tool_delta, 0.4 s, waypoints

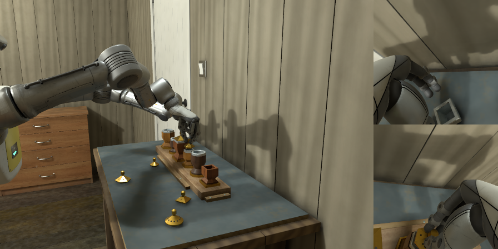R 7 318 1180, 2 100 0, 94 -2 -34, 5, tips 16 36 134, 26 56 136, 7 58 135, -11 47 60. L -2 401 1506, 0 100 0, -49 0 -87, 61, tips 12 -12 134, 26 -90 136, 7 -89 136, -11 -43 71. Base. Camera 1295, 0 21 98, 100 1 0

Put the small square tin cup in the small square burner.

R500500509498501498495t499510497i498495498m500495498r500500501 L500500517500500500487t501494500i500507500m500509500r500500500 B500500500
